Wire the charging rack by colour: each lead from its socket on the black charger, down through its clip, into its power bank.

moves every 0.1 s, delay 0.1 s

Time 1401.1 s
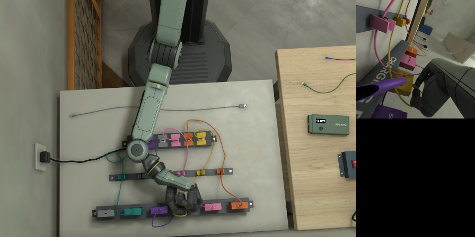C578 R508828237516520403597481513000t521547629i525564631m508554576r486552567e490811369

R500501502503500501500
R500501503503500500500
R500501503503500500500
R500501502503500500500
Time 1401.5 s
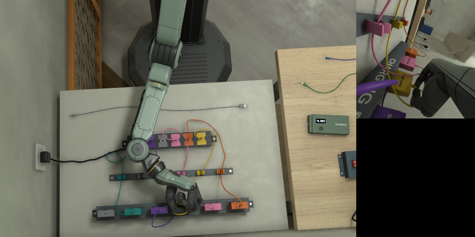C578 R508828238516525405598482512000t521547629i525565631m508554576r486552567e490811370

hold
R500502501
hold
hold
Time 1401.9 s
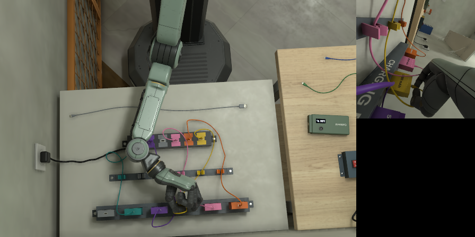C578 R508828238516527405598481511000t521547629i525565631m508554576r486552567e490811370

Rt503511494i502489494
R500502501501499500500
Rt503512494i502489493
R500502501501500500500
